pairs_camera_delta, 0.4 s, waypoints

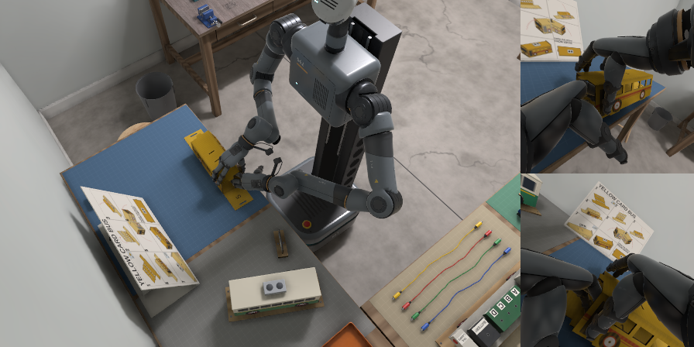R -118 7 1579, -20 66 73, -79 33 -52, 96, tips 17 -16 121, 29 107 123, 6 106 125, -13 40 67. L -54 -10 1623, -19 -33 93, 97 -21 13, 96, tips 17 13 122, 29 -105 124, 6 -107 125, -18 -104 122. Base. Camera 1430, -2 -51 -86

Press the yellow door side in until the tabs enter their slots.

R: position x=-2 y=+3 z=+1 rotation rx=+0.6 ry=+0.0 rz=+0.3 grip=-6 thumb thumb_x=+1 thumb_y=+6 thumb_z=+2 index index_x=+0 index_y=-1 index_z=+0 middle middle_x=+0 middle_y=+0 middle_z=+0 ring ring_x=+0 ring_y=+0 ring_z=+0 | L: position x=-1 y=+5 z=+7 rotation rx=-0.8 ry=+2.0 rz=-1.1 thumb thumb_x=+0 thumb_y=+0 thumb_z=+0 index index_x=+0 index_y=-3 index_z=-1 middle middle_x=+0 middle_y=+0 middle_z=+0 ring ring_x=-1 ring_y=-11 ring_z=-3 | base forward=+0 left=+0 turn_left=+0.0
